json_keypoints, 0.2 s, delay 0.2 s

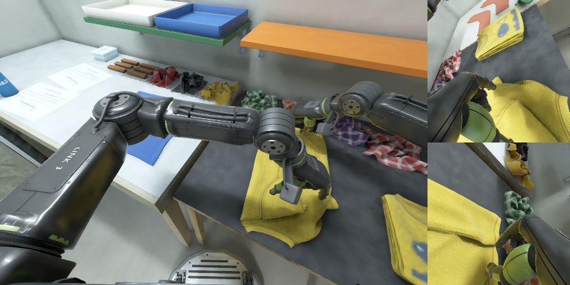R 543 -297 55, 19 -20 -96, 73 69 0, 15, tips 15 26 124, 15 68 125, 6 44 74, -10 40 66, -21 39 60. L 280 -208 76, 0 -2 -100, 10 99 -2, 71, tips 15 11 123, 16 -105 124, 6 -44 76, -10 -40 68, -21 -38 62. Base. Camera 100 -1 473, 66 1 -75, 2 -100 0
{"right": {"points": [519.9, -272.8, 170.6, 530.2, -308.6, 55.2, 555.5, -284.7, 55.3], "thumb": [15.2, 26.0, 124.2], "index": [15.4, 68.0, 125.2], "middle": [5.8, 43.6, 74.2], "ring": [-10.0, 40.5, 66.1], "little": [-21.5, 39.2, 59.6]}, "left": {"points": [280.3, -206.6, 195.6, 284.7, -163.2, 74.9, 275.3, -253.7, 76.3], "thumb": [15.2, 11.4, 123.2], "index": [15.6, -105.3, 123.8], "middle": [6.1, -43.8, 75.7], "ring": [-10.5, -39.9, 67.7], "little": [-21.5, -38.2, 62.2]}, "base": [0.0, 0.0, 0.000]}

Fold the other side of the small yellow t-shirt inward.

{"right": {"points": [518.1, -276.6, 172.0, 527.3, -312.2, 56.4, 553.3, -288.1, 56.5], "thumb": [15.0, 25.3, 124.4], "index": [15.4, 69.2, 125.1], "middle": [5.7, 43.8, 74.6], "ring": [-10.0, 40.5, 66.3], "little": [-21.3, 39.2, 59.6]}, "left": {"points": [281.9, -204.2, 196.0, 286.0, -160.8, 75.3, 277.0, -251.1, 76.7], "thumb": [15.0, 10.1, 123.5], "index": [15.5, -103.5, 124.2], "middle": [5.9, -43.9, 74.3], "ring": [-10.9, -40.0, 67.3], "little": [-21.0, -39.3, 59.7]}, "base": [0.0, 0.0, 0.001]}
